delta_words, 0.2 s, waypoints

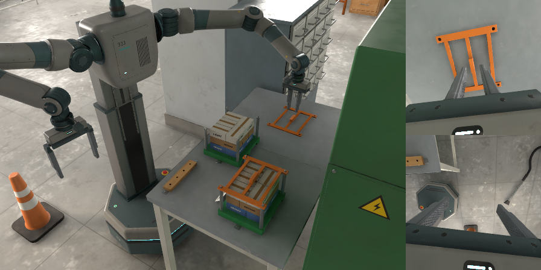R -474 787 884, 0 100 0, -71 0 -71, 128. L 427 987 1490, -1 100 0, -78 -1 62, 35. Base. Camera 1070, -3 61 79, 100 4 0

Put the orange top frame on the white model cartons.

R right 0 L right 6 down 17 away 2 ccw 2 B500500500
